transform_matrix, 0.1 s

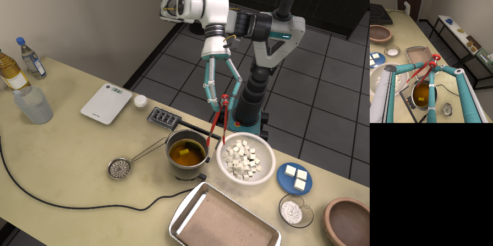R 732 -234 424, 75 23 -62, 30 -95 0, 15, tips 0 -30 199, 5 3 199, -4 4 199. Base. Camera 1233 -253 1040, -57 -9 -82, -20 98 3
matrix: 0.588 0.300 0.752 0.732 0.186 -0.954 0.235 -0.234 0.787 0.002 -0.617 0.424; gripper: 0.015; thumb: 0.000 -0.030 0.199; index: 0.005 0.003 0.199; middle: -0.004 0.004 0.199
base: 0.000 0.000 0.000

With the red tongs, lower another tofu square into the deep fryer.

matrix: 0.607 0.181 0.774 0.737 0.113 -0.983 0.142 -0.169 0.787 0.001 -0.617 0.414; gripper: 0.000; thumb: 0.000 -0.022 0.197; index: -0.003 -0.002 0.195; middle: 0.005 -0.003 0.194
